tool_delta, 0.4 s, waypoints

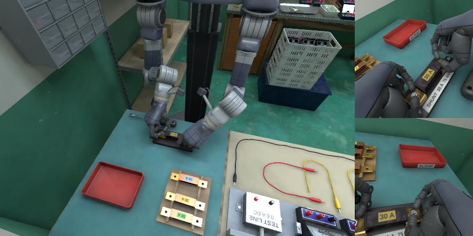R -64 598 415, 25 93 -28, -73 -1 -68, 5, tips 18 33 106, 18 60 108, 6 45 63, -10 42 56, -22 42 51. L 30 596 390, -26 93 27, 73 0 68, 4, tips 18 -33 106, 19 -61 108, 7 -44 66, -10 -41 58, -22 -41 53. Base. Camera 633, 0 77 64, 100 0 0

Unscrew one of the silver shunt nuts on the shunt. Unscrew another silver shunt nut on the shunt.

R500499500501499499495t500505500i501497500m500498512r500498510l501497509 L501500500500500500496t500495500i500505500m499500508r500501508l501501506 B500500500
